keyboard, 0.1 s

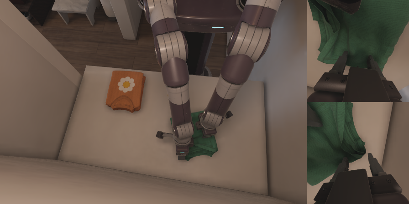R 41 871 81, 0 97 -25, -1 -25 -97, 61. L 152 889 179, 0 100 0, -17 0 99, 62. Base. Camera 916, -9 94 34, 100 9 0

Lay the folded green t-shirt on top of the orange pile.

L> a1 w2
